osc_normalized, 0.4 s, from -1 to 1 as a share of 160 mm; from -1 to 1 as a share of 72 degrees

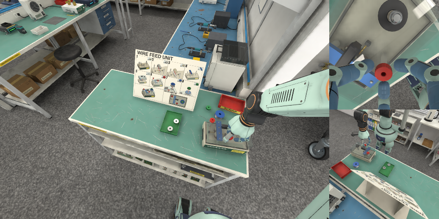R 379 16 941, 0 0 -100, -95 -32 0, 33, tips 0 -25 147, 21 12 146, -21 12 147. Base. Camera 41 232 1525, 55 18 -82, 31 -95 0

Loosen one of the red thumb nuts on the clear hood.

[0.000, 0.000, 0.000, 0.000, 0.000, 0.000, 0.69, 0.000, 0.046, 0.000, -0.032, -0.017, -0.003, 0.033, -0.016, 0.000, 0.000, 0.000, 0.000]
